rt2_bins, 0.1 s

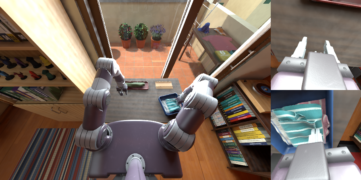R 389 -433 44, -1 0 -100, 24 -97 0, 2. L 478 122 105, 0 0 -100, -8 -100 0, 55. Base. Head 0 57. Camera 13 -2 895, 54 0 -84, 0 -100 0

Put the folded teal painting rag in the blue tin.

0 126 127 127 128 128 128 247 128 128 128 128 128 128 105 128 128 128 128 128
